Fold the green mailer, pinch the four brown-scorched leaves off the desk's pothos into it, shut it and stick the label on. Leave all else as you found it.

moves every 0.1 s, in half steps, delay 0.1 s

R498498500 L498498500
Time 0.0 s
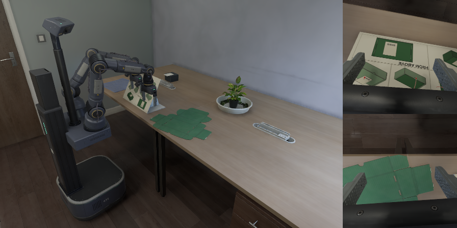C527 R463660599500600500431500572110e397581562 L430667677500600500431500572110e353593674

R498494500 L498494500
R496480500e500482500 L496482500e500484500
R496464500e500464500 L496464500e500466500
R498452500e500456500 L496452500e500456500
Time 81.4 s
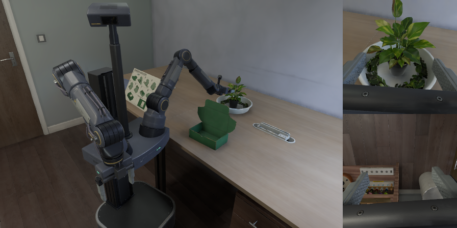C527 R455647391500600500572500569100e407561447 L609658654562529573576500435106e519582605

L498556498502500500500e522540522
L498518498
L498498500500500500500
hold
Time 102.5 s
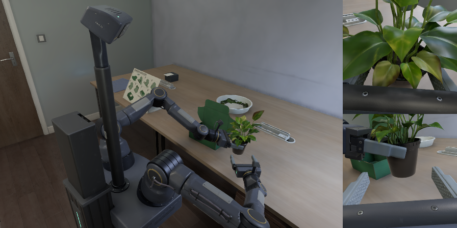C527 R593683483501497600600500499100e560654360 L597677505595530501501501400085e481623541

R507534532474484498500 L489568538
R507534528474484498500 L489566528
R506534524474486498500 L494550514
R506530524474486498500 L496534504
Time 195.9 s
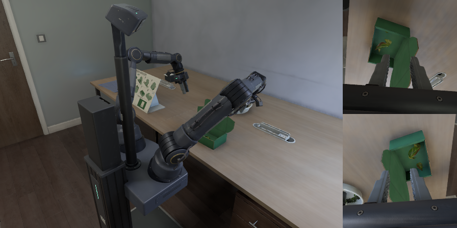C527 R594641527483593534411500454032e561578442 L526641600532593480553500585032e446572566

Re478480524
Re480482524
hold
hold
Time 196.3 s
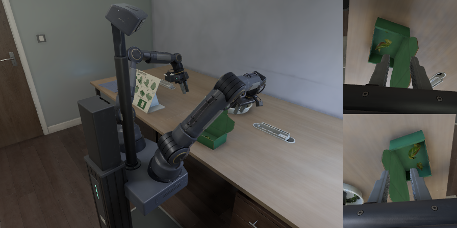C527 R594641527483593534411500454032e556573447 L526641601532593480553500585032e446571566

hold
R512532526510488506500 L528532507492512490500
R523566556518474514500 L560564515484526482500
R531586571522470516500 L576584521480530478500
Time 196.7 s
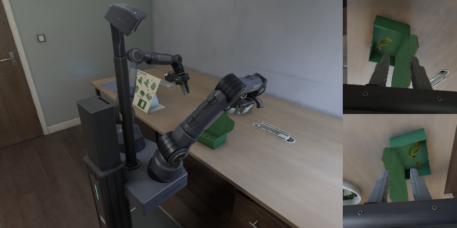C527 R595645531478590537415500448032e558575448 L530645601535590474559500581032e447573568

R523580566522472514500 L570578515484528480500
R501580558518480510500 L558578495488520484500
R483580552510488506500 L550578477492512490500
R473570542506494502500 L539568471
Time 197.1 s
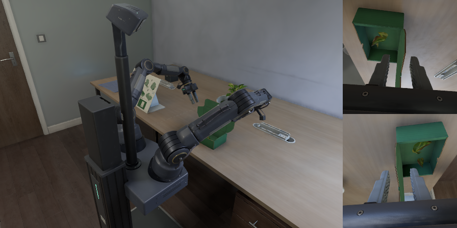C527 R599664545461582542426499433032e573594460 L545664603539582457573501569032e460592582

R473556532502498500468 L529554473500500498468
R482528516 L514530480
hold
R498498498
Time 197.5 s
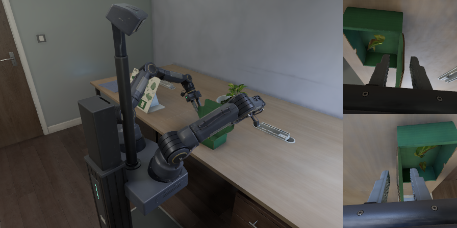C527 R594674551460581543427500432028e575601465 L551674598540581456573500568025e465598584

hold
hold
hold
hold
R494500494504518498500 L494498494502482496500
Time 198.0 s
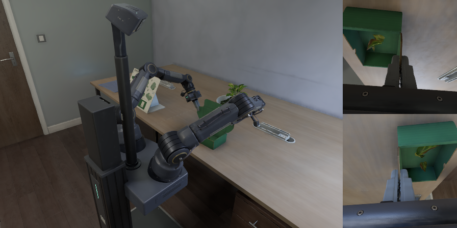C527 R594674551460581543427500432002e575601465 L551674598540581457573500568002e465598584

R488500490506536496500e481450460 L488498488504464494500
R482500488508544494500 L484500484504458492500
R482500490508544494500 L486500486504456492500
R484500492508544496500 L488500486504456492500
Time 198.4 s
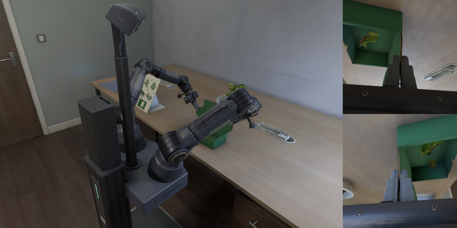C527 R592674549473581553414504449002e571592458 L549674597551580469557496582002e458590582

R484500490510544496500 L490502484502456492500
R482502492510542496500 L492502482502458490500
R482502494510542498500 L492502482502458490500
R482502496510542498500 L494502484500458490500
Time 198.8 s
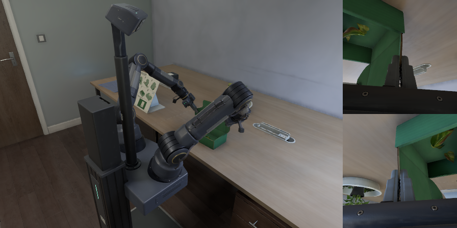C527 R589674547492578562403509476002e566583452 L547674594562577487531491595002e451582577

R482502498510542498500 L494502484500458490500
R484502500512542498500 L496502484500458490500
R484502500512540498500 L498502484500460488500
R484504500512540498500 L498504484498460488500
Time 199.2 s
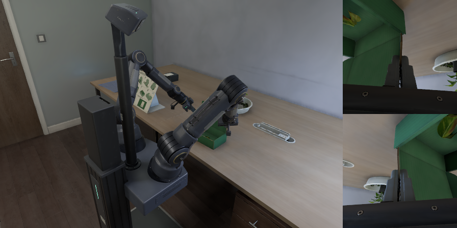C527 R585675546517572567402511513002e560577454 L546675590569572512494489599002e451577572

R484504502514540500500 L498504484498460488500e520504496
R484504502514540500500 L500504484498458488500
R484504502514540500500 L498504484498460486500
R484504502516540500500e503514538 L500504484498460484500
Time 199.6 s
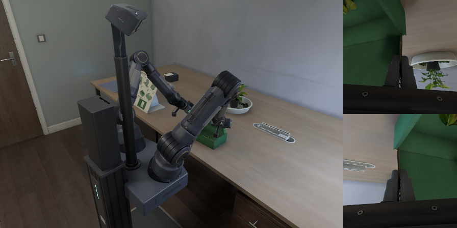C527 R582676546538566565411509544002e555575461 L545676586568565534463491592002e455577570

R484506500518538498500e509524540 L500506484500462482500
R484510498522534492500 L498510484504466478500
R482514496526528486500 L492514484511472472500
R484520492528518479500 L490518486519484470500
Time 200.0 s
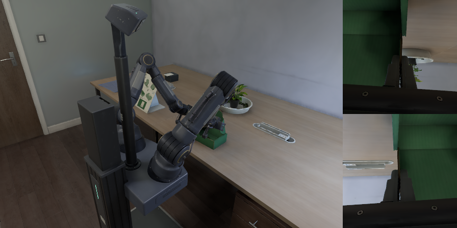C527 R579678546558556559427503569002e556579470 L545678583564556553437498578002e465582571

R486524488531508473500 L486522488525492468500
R486526488531502469500 L486526488529498467500
R488526490529500469500 L486524490527498470500
R492516492516500480500 L492514494516498480500
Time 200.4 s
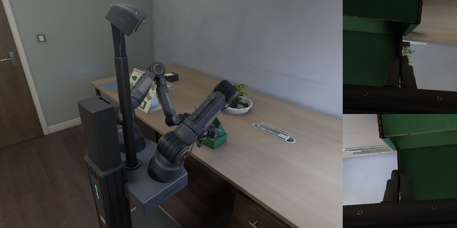C527 R575682544571530564433499574002e562595485 L543682580570530565431501573002e479598575

R496506496506500492500 L496504496
L498498500500500500500
hold
hold
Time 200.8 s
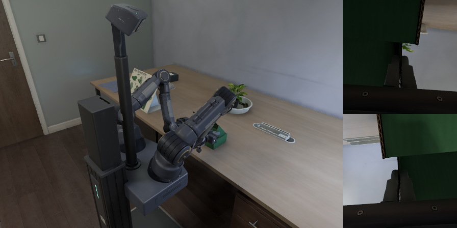C527 R574685543573519566433499574002e563603490 L542685579571519567431502572002e485606576

R500498500502500500524
hold
hold
hold
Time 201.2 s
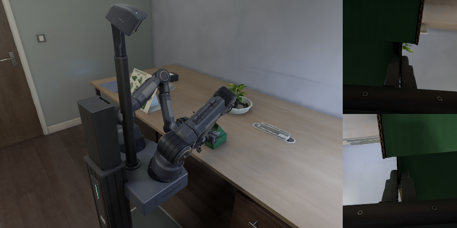C527 R574685544573519566433499574005e563603490 L542685579572519567431501573002e485606576

hold
hold
R494496494
R469488469498498500500
R445474443492494500532
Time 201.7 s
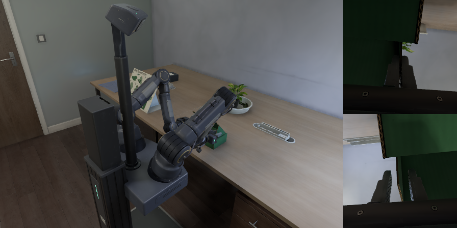C527 R574684543573519566433499574026e563603490 L542684579571519567431501572002e485606576

R461456439480484500500
R491444448468474499500
R509442462462470499500
R512446474460468499500
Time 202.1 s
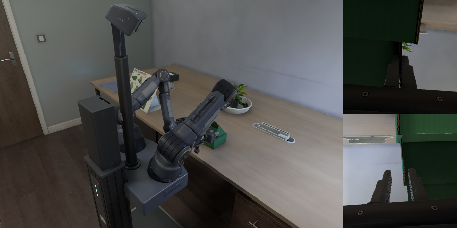C527 R567676532565529571425508565033e559588480 L542685579571519567431501573002e485606576

R508446492460468499500
R504448504462468499500
R500448514462468499500
R498450516460468499500
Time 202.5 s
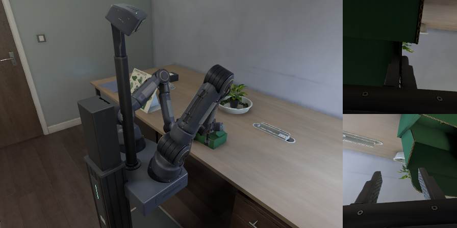C527 R570665530548549573412525541058e545566452 L542684579571519567431501572002e485606576

R492462518466472501500
R488476518474478502500
R488482518478482502500
R484484524478480500500
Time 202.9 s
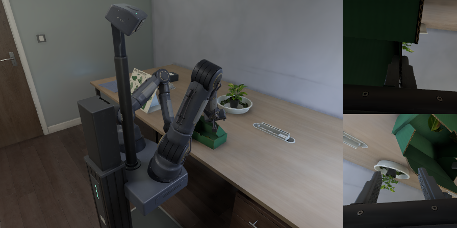C527 R569657533535565568407532517058e532560444 L542684579571519567431501572002e485606576

R475486540472476499500 L498498498
R467492551466472499500
R459500559462470497500
R457506561462470497500
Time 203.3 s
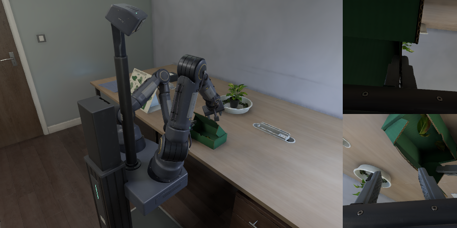C527 R564654542522579557406533490058e519557457 L542684579571519567431501572002e485606576

R455508565460468499500
R455508565460468499500
R453506567462468499500
R455506565462468499500
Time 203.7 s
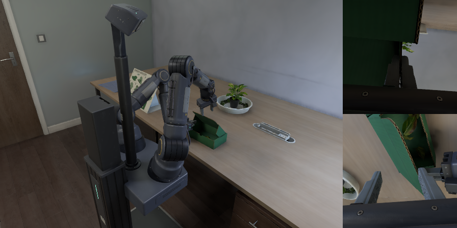C527 R555655556513593535413527459058e511563478 L542684579571519567431501572002e485606576

R457506565462468499500
R461508557466470499500
R471522529480482500500
R482536500e492518522
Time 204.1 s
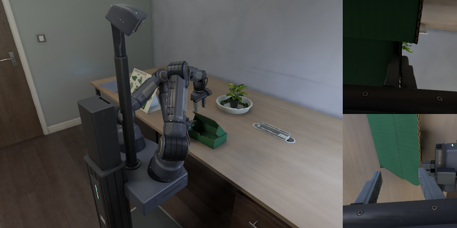C527 R546657570508599510426513434058e509574497 L542684579571519567431501572002e485606576

R488540486e490506508
R490542488502500500500e494506506
R496544494e498508510
R500542498
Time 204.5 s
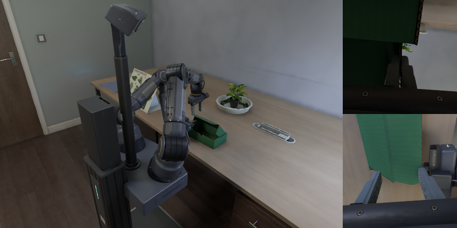C527 R542665569507600506427509432058e507577499 L542685580571519568431501572002e485606576

R506536502
R508532504
R510526506
R510520506
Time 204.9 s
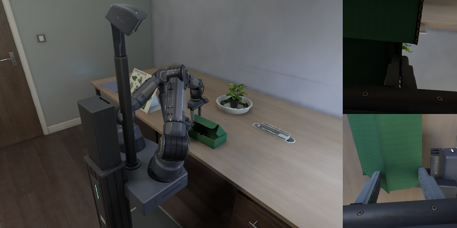C527 R542673569507600506427509432058e508579502 L542685580571519568431501572002e485606576

hold
R506510500
hold
hold
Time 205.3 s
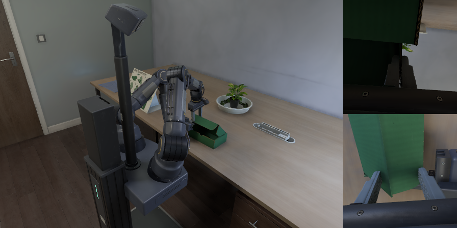C527 R543674570508599507427510432059e508580503 L542685580571518568431501572002e485606576

R502496498
R500486500 L498496494500502500524
R498476500
R498474498
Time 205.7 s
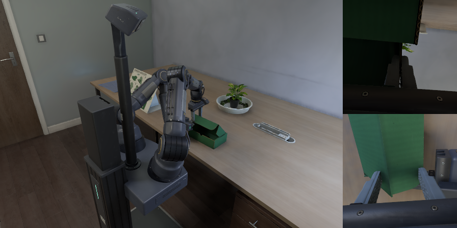C527 R543674570507600506427510432058e508580503 L542685580571519568431501572002e485606576

R500482496
L494496492498500500495
R500498498 L466490475
L437482467494504502500e476486510
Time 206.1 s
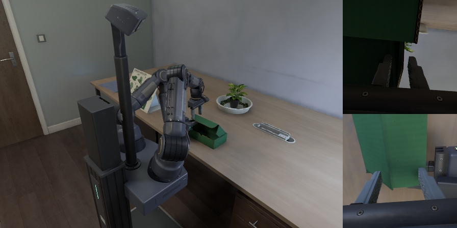C527 R543670570508599507427510432058e508579501 L541684579571519567431501573026e485606576

L428478497482510504500
L435482537470514507500
L461492555464516509500
R500500498 L489502556462518511500
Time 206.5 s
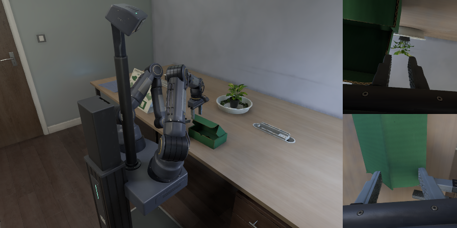C527 R543670570508599507427510432058e508579501 L528681579575530560436509576025e470596580

L519508550462520511500
L535514547460520511500
L543516543460520511500
L543516543460520511500
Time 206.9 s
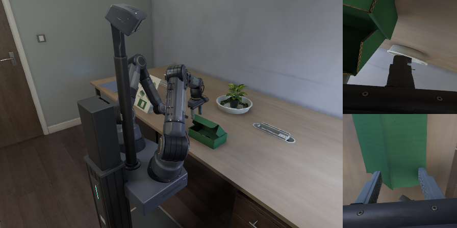C527 R542670570508599507427510432058e508579501 L529682589578547540444525579000e448585580

L541516541462518511500
L543516543462518511500
L543514543462518511500
L539510545462518511500
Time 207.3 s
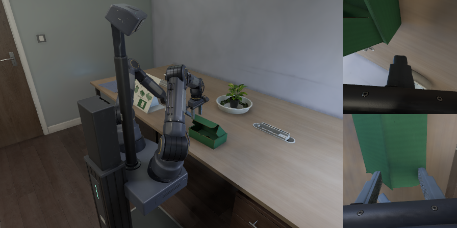C527 R543670570508599507427510432058e508579501 L540686601577563509453546575000e436597590

L539510541462520511500e513614540
L541512535462520509500
L550514515460518509500
L554522493460518511500
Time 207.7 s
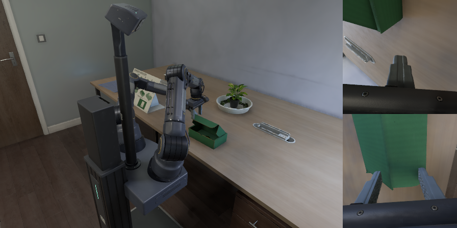C527 R543670570508599507427510432058e508578501 L549689611571567480459563566000e437622599

L559528461464518509500
L559532437466516509500
L557534421468516509500
L548532417472514507500
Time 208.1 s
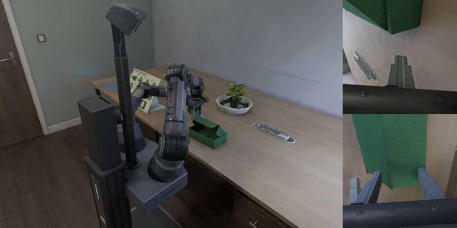C527 R543670570508599507427510432058e508578501 L559694606563563455461576553000e458637598

L521522430484508504500
L499512444
L493504468
hold
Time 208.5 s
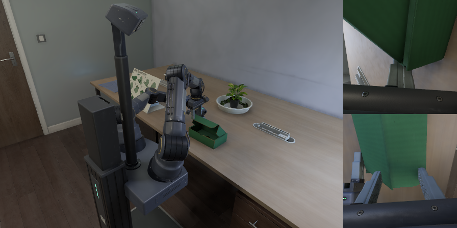C527 R543670570508599507427510432058e508578501 L567701589556557440462582542000e466643595

hold
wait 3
L500496496
hold
L500498496
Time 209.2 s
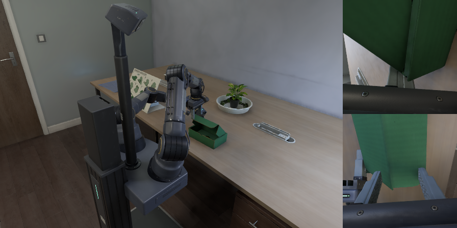C527 R543670570508599507427510432058e508578501 L567701588556557440462582542000e465643595

hold
hold
R500516498
R502532498502500498500
R502540500508500492500
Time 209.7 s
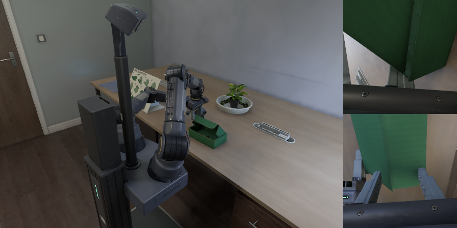C527 R542672570508599507427510432058e508579502 L567701588556557440462582542000e465643595

R502538500514500484500
R502532500516500482500
R506528502514500484500 L500498496
R508528506512500486500
